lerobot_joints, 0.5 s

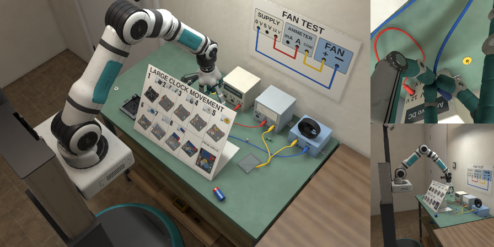R joints 1 40 99 1 38 -9, 631 -7 912, 7 1 -100, 99 12 7, 6, tips 0 -8 131, 103 -33 138, 9 8 132, -9 8 133, -97 -32 141. Torso joints 727. Base. Camera -138 -749 2051, 40 48 -78, 71 -70 -6
{"j1.pos": 1.0, "j2.pos": 39.5, "j3.pos": 98.8, "j4.pos": 0.7, "j5.pos": 37.8, "j6.pos": -8.5, "grip.pos": 4, "thumb_x.pos": 0.0, "thumb_y.pos": -8.1, "thumb_z.pos": 130.7, "index_x.pos": 102.6, "index_y.pos": -33.4, "index_z.pos": 138.1, "middle_x.pos": 9.4, "middle_y.pos": 8.3, "middle_z.pos": 132.5, "ring_x.pos": -9.1, "ring_y.pos": 8.4, "ring_z.pos": 132.6, "little_x.pos": -97.2, "little_y.pos": -31.5, "little_z.pos": 141.5, "t1.pos": 726.5, "forward.pos": 0.0, "left.pos": 0.0, "turn_left.pos": 0.0}

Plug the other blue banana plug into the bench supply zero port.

{"j1.pos": 3.3, "j2.pos": 47.1, "j3.pos": 98.3, "j4.pos": 1.3, "j5.pos": 27.7, "j6.pos": -9.0, "grip.pos": 0, "thumb_x.pos": 0.0, "thumb_y.pos": -8.1, "thumb_z.pos": 130.5, "index_x.pos": 102.4, "index_y.pos": -33.5, "index_z.pos": 138.3, "middle_x.pos": 5.4, "middle_y.pos": 7.9, "middle_z.pos": 130.8, "ring_x.pos": -5.2, "ring_y.pos": 7.7, "ring_z.pos": 130.8, "little_x.pos": -96.9, "little_y.pos": -31.4, "little_z.pos": 141.7, "t1.pos": 726.6, "forward.pos": -0.1, "left.pos": 0.0, "turn_left.pos": 0.0}
